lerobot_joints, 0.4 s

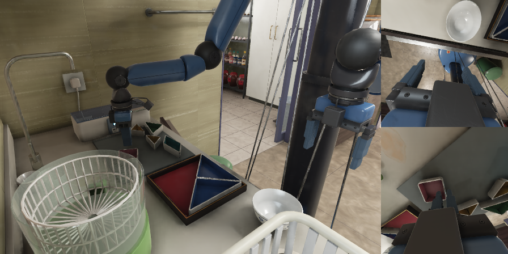R joints 11 22 67 0 -89 14, 559 -306 71, 0 0 -100, -41 -91 0, 14. L joints 4 -23 138 0 -114 -4, 275 230 186, 0 0 -100, 0 -100 0, 94. Torso joints 816. Base. Camera 800 427 473, -52 -74 -43, -82 58 -1
{"right_j1.pos": 10.7, "right_j2.pos": 22.2, "right_j3.pos": 66.5, "right_j4.pos": 0.1, "right_j5.pos": -88.9, "right_j6.pos": 13.7, "right_grip.pos": 15, "left_j1.pos": 4.1, "left_j2.pos": -23.4, "left_j3.pos": 137.6, "left_j4.pos": 0.0, "left_j5.pos": -114.2, "left_j6.pos": -4.1, "left_grip.pos": 100, "t1.pos": 816.3, "forward.pos": 0.0, "left.pos": 0.0, "turn_left.pos": 0.0}

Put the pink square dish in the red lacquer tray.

{"right_j1.pos": 10.7, "right_j2.pos": 22.7, "right_j3.pos": 64.2, "right_j4.pos": 0.0, "right_j5.pos": -86.9, "right_j6.pos": 13.7, "right_grip.pos": 15, "left_j1.pos": 4.1, "left_j2.pos": -23.4, "left_j3.pos": 137.5, "left_j4.pos": 0.0, "left_j5.pos": -114.2, "left_j6.pos": -4.1, "left_grip.pos": 100, "t1.pos": 816.3, "forward.pos": -0.1, "left.pos": 0.0, "turn_left.pos": 0.0}
